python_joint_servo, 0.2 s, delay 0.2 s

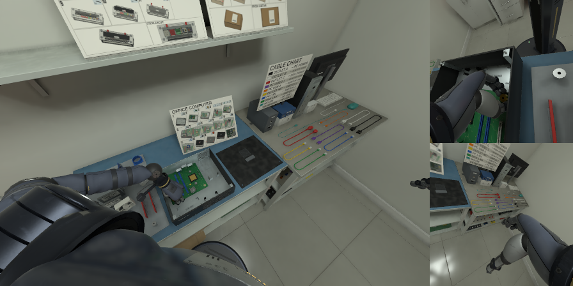R joints 82 102 -73 129 -101 64 -149, 409 -410 434, 0 0 -100, 100 0 0, 96, tips 15 -12 123, 21 106 124, 4 106 125, -13 107 122, -28 104 102. L joints -3 63 -40 103 76 -51 -75, 285 318 41, 1 21 -98, 5 98 21, 19, tips 16 -29 124, 23 -64 124, 5 -64 124, -9 -42 56, -22 -41 51. Torso joints 881. Base. Camera 122 29 789, 60 24 -76, 37 -93 0
right.servo_j([1.429, 1.773, -1.273, 2.252, -1.769, 1.111, -2.593])
right.gripper.move(0.096)
right.move_thumb(0.015, -0.012, 0.123)
right.move_index(0.021, 0.106, 0.124)
right.move_middle(0.004, 0.106, 0.125)
right.move_ring(-0.013, 0.107, 0.122)
right.move_little(-0.028, 0.104, 0.102)
left.servo_j([-0.045, 1.097, -0.705, 1.793, 1.332, -0.884, -1.316])
left.gripper.move(0.019)
left.move_thumb(0.016, -0.029, 0.124)
left.move_index(0.023, -0.064, 0.124)
left.move_middle(0.005, -0.064, 0.124)
left.move_ring(-0.009, -0.042, 0.056)
left.move_little(-0.022, -0.041, 0.051)
torso.move(0.881)
base.move(0.000, 0.000, 0.000)

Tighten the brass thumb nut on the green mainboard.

right.servo_j([1.430, 1.774, -1.270, 2.252, -1.767, 1.113, -2.594])
left.servo_j([-0.428, 0.998, -0.345, 1.919, 0.842, -0.686, -0.302])
left.gripper.move(0.023)
left.move_thumb(0.015, -0.028, 0.124)
left.move_index(0.024, -0.065, 0.125)
left.move_middle(0.006, -0.066, 0.125)
left.move_ring(-0.009, -0.040, 0.062)
left.move_little(-0.021, -0.039, 0.055)
torso.move(0.880)
